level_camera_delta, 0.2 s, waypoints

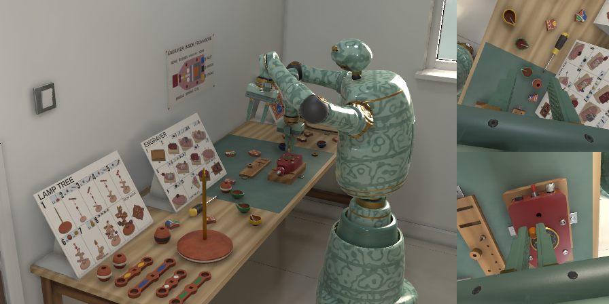R 276 967 2440, -1 100 0, 89 1 -46, 11. L 103 704 2064, -23 96 -14, -95 -20 22, 43. Base. Camera 1079, 0 38 93, 100 -1 0

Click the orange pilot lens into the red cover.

R514509503500500499497 L500500500
